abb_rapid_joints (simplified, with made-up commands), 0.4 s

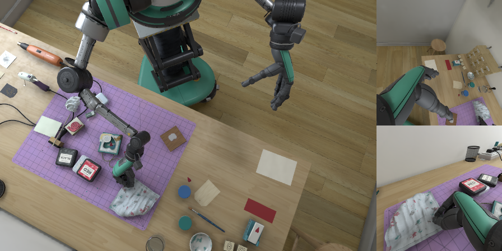R joints 54 50 -54 88 11 -87 146, 630 -410 17, 61 -8 -79, -16 -99 -2, 0, tips 17 35 125, 17 48 124, 6 43 75, -10 40 66, -22 39 60. L joints 86 27 -31 99 55 -107 109, 588 92 389, 22 -74 -64, -69 -58 43, 96, tips 15 12 123, 21 -106 124, 4 -106 125, -13 -107 122, -28 -104 102. Torso joints 181. Camera 761 -202 1046, -25 10 -96, 39 92 0
T_ROB_R: MoveAbsJ [54.3,50.1,-54.4,88.5,11.3,-86.5,146.4], v10, fine, tool0;
T_ROB_R: g_MoveTo 0.0;
T_ROB_R: Set_thumb [16.6,35.4,125.5];
T_ROB_R: Set_index [17.3,48.2,124.3];
T_ROB_R: Set_middle [5.7,43.5,74.6];
T_ROB_R: Set_ring [-9.6,39.9,66.3];
T_ROB_R: Set_little [-21.5,39.1,59.8];
T_ROB_L: MoveAbsJ [85.9,27.2,-30.9,99.4,55.2,-107.2,109.4], v10, fine, tool0;
T_ROB_L: g_MoveTo 96.0;
T_ROB_L: Set_thumb [15.0,12.0,123.1];
T_ROB_L: Set_index [21.1,-105.6,124.2];
T_ROB_L: Set_middle [4.0,-106.2,125.3];
T_ROB_L: Set_ring [-12.6,-106.9,121.5];
T_ROB_L: Set_little [-28.1,-104.4,102.2];
Set_torso [180.8];

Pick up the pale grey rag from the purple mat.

T_ROB_R: MoveAbsJ [53.7,53.2,-54.0,91.7,11.9,-83.7,143.9], v40, fine, tool0;
T_ROB_R: g_MoveTo 12.2;
T_ROB_R: Set_thumb [14.6,24.4,123.7];
T_ROB_R: Set_index [14.8,67.4,126.2];
T_ROB_R: Set_middle [5.7,43.5,74.7];
T_ROB_R: Set_ring [-9.7,39.9,66.4];
T_ROB_R: Set_little [-21.2,39.2,59.2];
T_ROB_L: MoveAbsJ [85.9,27.2,-30.9,99.5,55.2,-107.2,109.4], v10, fine, tool0;
